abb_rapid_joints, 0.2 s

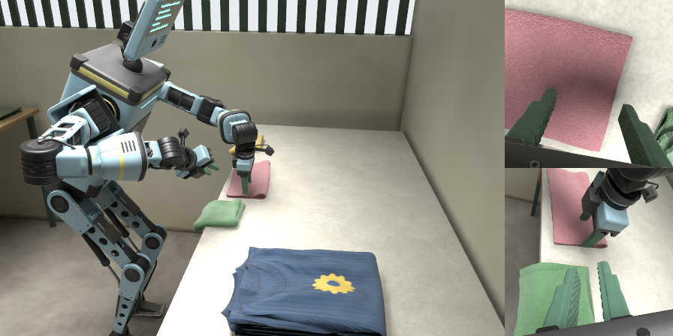R joints 147 88 -123 124 127 -38 -91, 455 -276 979, 39 75 -54, 81 0 58, 20. L joints 102 -16 -73 49 60 -101 61, 542 -101 843, 2 12 -99, -1 -99 -12, 66. Torso joints 384. Base. Camera 729 -1481 1540, -11 90 -41, 99 12 0
T_ROB_R: MoveAbsJ [146.6,88.0,-122.9,123.7,126.6,-38.1,-91.4], vmax, fine, tool0;
T_ROB_R: g_MoveTo 20.0;
T_ROB_L: MoveAbsJ [102.1,-16.1,-73.1,49.4,59.6,-100.7,60.8], vmax, fine, tool0;
T_ROB_L: g_MoveTo 65.5;
Set_torso [384.0];
Set_base [0.0,0.0,0.0];

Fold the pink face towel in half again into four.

T_ROB_L: MoveAbsJ [101.1,-16.3,-73.6,48.6,58.9,-99.5,60.4], vmax, fine, tool0;
T_ROB_L: g_MoveTo 65.2;
Set_base [0.2,0.1,0.0];
